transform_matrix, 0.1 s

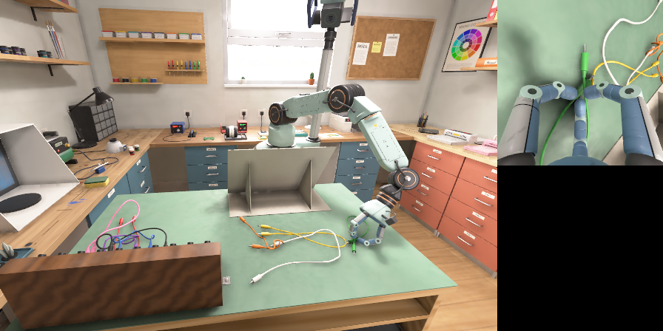R 586 98 828, 13 -60 -79, -76 -58 31, 12, tips 0 -14 133, 13 7 133, -12 7 133. Base. Camera 1138 -344 1339, -92 13 -38, 14 99 1
matrix: 0.639 -0.758 0.131 0.586 -0.561 -0.575 -0.595 0.098 0.527 0.307 -0.793 0.828; gripper: 0.012; thumb: 0.000 -0.014 0.133; index: 0.013 0.007 0.133; middle: -0.012 0.007 0.133
base: 0.000 0.000 0.000

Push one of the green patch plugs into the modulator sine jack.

matrix: 0.641 -0.757 0.127 0.585 -0.559 -0.573 -0.599 0.098 0.526 0.313 -0.791 0.826; gripper: 0.000; thumb: 0.000 -0.010 0.133; index: 0.009 0.006 0.133; middle: -0.007 0.004 0.133
